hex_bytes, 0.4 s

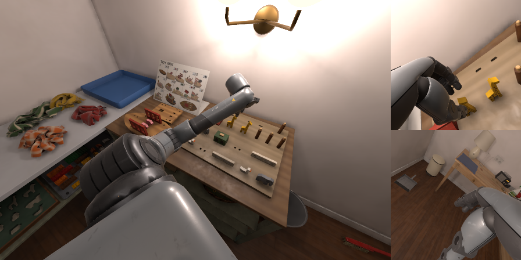R 562 272 -192, 0 100 0, 86 0 -50, 96, tips 17 -13 122, 29 106 123, 6 107 125, -18 107 121. L 234 449 571, 0 100 -1, -54 0 -84, 31, tips 16 -23 124, 26 -70 125, 6 -71 124, -13 -40 67. Base. Head 52 46. Camera 613, 0 72 70, 100 0 0

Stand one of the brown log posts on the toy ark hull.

800800800800800800000800800800800800800800800800800800800CA875185B7FE7F080BAD2800800800800800800800800800800800800800800800800800
